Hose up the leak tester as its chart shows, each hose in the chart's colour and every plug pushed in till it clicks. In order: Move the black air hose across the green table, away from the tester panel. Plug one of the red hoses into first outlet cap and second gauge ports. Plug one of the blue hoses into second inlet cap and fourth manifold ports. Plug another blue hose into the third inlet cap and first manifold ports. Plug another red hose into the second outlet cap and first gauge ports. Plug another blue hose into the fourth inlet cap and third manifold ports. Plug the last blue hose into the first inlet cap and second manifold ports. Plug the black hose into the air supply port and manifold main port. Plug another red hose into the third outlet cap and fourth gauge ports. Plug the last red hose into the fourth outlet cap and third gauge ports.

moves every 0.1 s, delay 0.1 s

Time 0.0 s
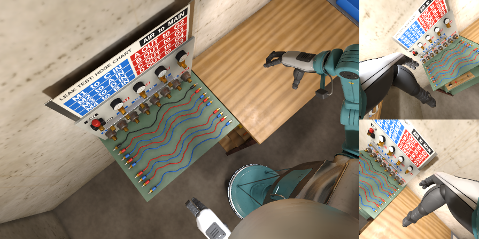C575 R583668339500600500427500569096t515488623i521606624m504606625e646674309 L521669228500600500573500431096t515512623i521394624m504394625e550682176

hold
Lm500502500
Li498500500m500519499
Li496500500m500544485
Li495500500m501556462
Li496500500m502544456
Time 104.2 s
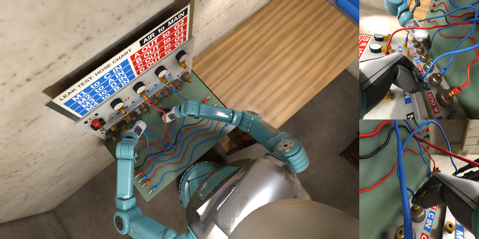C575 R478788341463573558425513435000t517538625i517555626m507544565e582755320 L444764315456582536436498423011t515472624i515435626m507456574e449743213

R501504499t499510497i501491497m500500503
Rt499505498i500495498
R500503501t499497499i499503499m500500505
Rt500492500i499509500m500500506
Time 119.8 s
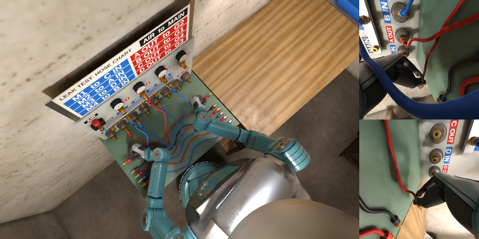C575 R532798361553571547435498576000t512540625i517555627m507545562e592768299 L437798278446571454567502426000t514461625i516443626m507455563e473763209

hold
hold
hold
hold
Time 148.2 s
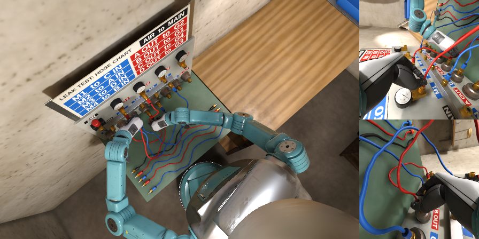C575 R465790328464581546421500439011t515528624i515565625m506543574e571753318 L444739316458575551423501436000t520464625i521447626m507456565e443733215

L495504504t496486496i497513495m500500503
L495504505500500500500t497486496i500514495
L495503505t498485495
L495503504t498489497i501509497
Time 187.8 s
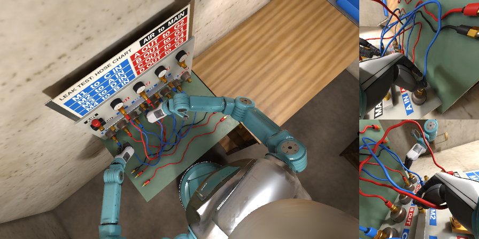C575 R462764329459585532422485440000t514540624i517555625m507545563e569739331 L424790291447572546425486435006t515467625i515436626m507456575e439730188

R490501520 Lt500495500i501506500
R490501522 Lt499495500i500505500
R490501521 Lt499495500i500506500
Lt500500499i501506500
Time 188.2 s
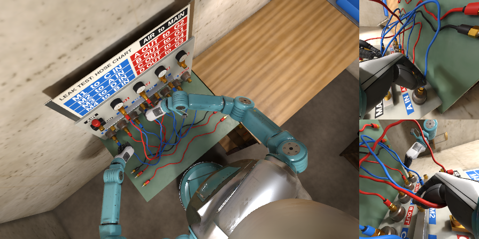C575 R461764331459586532422485439000t516539624i517556626m507545563e567738331 L424789291447572546425486435000t515463625i516443626m507456575e439730189

L497503504i501506499
R497503504500500500500 Lt500501499i501507498
Lt500499500i500504499
Lt500495499i501506498m500500498
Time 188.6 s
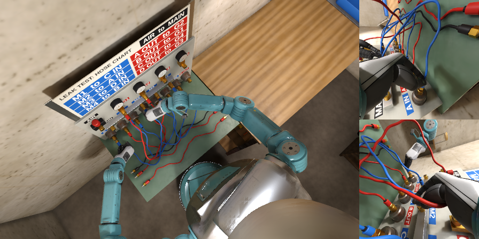C575 R461764330459586531422485439000t515539624i517556626m507545563e567738331 L424790291448572545425486435000t515464624i517447626m507456575e439730189

Lm500500497
hold
R496503505 L496502503t500492498i501508498m500500497
R498503502502502501500 L495501504
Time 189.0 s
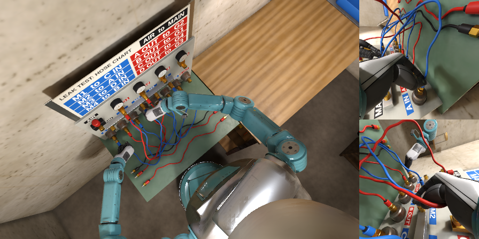C575 R461764330459586531422485439000t515539624i517556626m507545563e567738331 L424790291448572545425486435000t516463624i517447626m507456572e439730189

R500503500503503502500 L493501506
R501503499 L490500508
Rt505532483i507467481 L488499510
Rt503519491i504480490m500500502 L487500511
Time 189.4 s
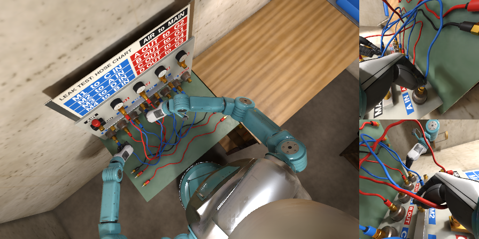C575 R462764330458584535421485441000t515540624i516556626m507545563e569739331 L423789292448573545425487436000t517463625i517448626m507456570e439730189

Rt501499499i500499498m500498507 L484499512
Rt500489501i499508500m500499507 L482499513
Rt501488501i499509500 L482500513
Rt501488501i499509501 L482500513
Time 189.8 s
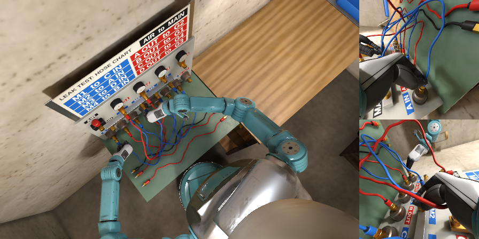C575 R462764329458584535421485441002t515535624i516560625m507544569e569740331 L423789293449574545424487436000t519463625i517448626m507456570e439730191

R496503503t501495500i500504500m499500502
Rt500499500m499500502
Ri500499500 Li501505498
Rt500501500m500500502 Lt499494498
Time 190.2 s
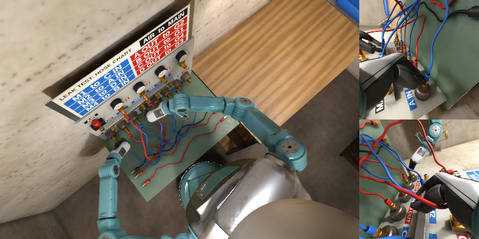C575 R462764330458584534421485441012t515528624i515565625m506544572e569740331 L420787296448572546425487436000t517461624i517450625m507456570e439730193

Rt500501500
R497501501
R497502501m500500501
hold
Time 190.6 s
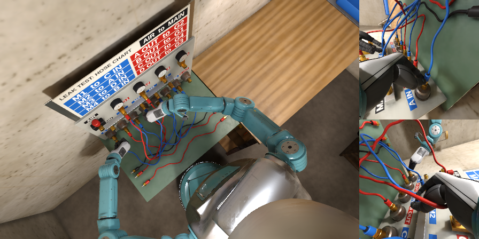C575 R461764330458584534421485441011t515528624i515565626m506544573e569740330 L420787296448572546425487436000t517461624i517450625m507456570e439730193

hold
R498501501
hold
L496505499t499496499i501504499m500500501
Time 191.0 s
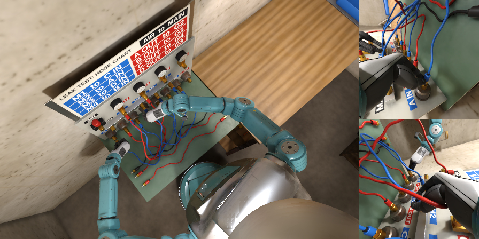C575 R461765330458584534421485441011t515529624i515565626m506544574e568740330 L420787296448572546425487436000t516461624i517450625m507456570e439730193

L500503497t499502499i500497500m500500502
L502502497t499509500i499488500m500500504
Lt499511500i498486500
Li498484499
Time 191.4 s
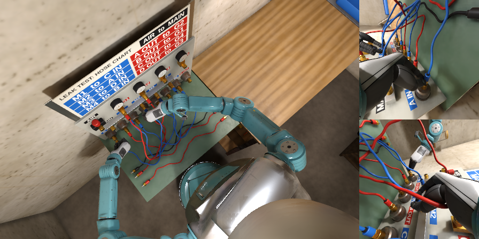C575 R460765330458584534421485441011t515529624i515565626m506544574e568740330 L420787296448572546425487435000t516465624i516445626m507456573e439730192

hold
L502502497i500497500
L506505492
L509508488
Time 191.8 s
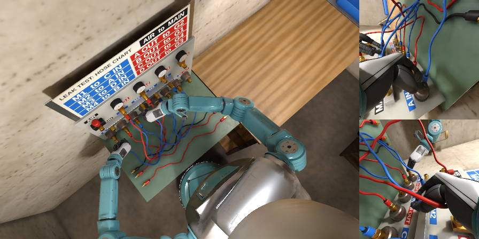C575 R460765330458584534421485441011t515529624i515565626m506544574e568739330 L421788295448572545425486435012t515472624i515433625m507456574e439730192

L510509486i500501500
L508506489
hold
L500501499499500500500
